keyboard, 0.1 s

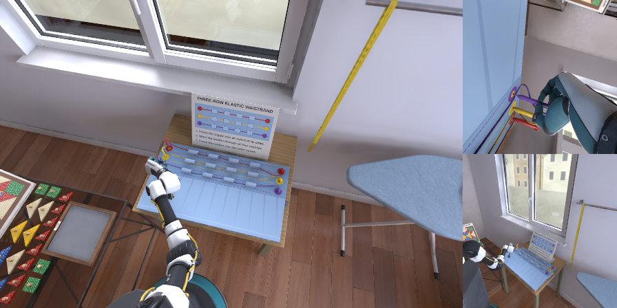R -366 1059 552, 1 46 89, -100 -1 2, 0, tips 18 36 106, 19 55 108, 7 45 63, -10 43 56, -22 42 51. Base. Camera 1118, -1 88 48, 100 1 0

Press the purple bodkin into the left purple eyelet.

-
